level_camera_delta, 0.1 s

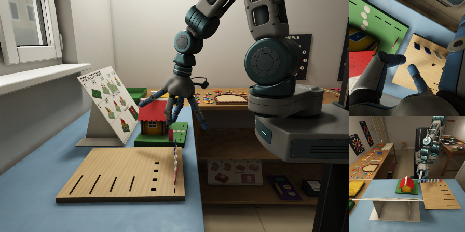R -12 259 823, -22 97 7, -39 -2 -92, 12, tips 0 -16 158, 124 0 139, 0 16 157, -124 0 138. Base. Camera 382, 0 29 96, 100 1 0

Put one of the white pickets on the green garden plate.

R501502474500518500501t500500500i500500500m500499500r501500500 B500500500
